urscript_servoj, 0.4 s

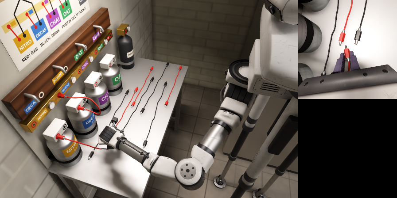R joints -76 73 97 93 -90 -63 54, 766 155 25, 27 -38 -89, -91 -39 -10, 17. Torso joints 647. Base. Camera 357 671 987, 25 -64 -73, -95 -32 -4
servoj([-1.3239, 1.2722, 1.6876, 1.6234, -1.5773, -1.0952, 0.9465])
rq_move(216)
set_torso([0.647])
set_base([0.000, 0.000, 0.0000])

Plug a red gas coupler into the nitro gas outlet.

servoj([-1.3659, 1.3172, 1.6285, 1.6863, -1.5988, -1.1367, 0.8527])
rq_move(255)
set_base([0.000, 0.000, -0.0001])
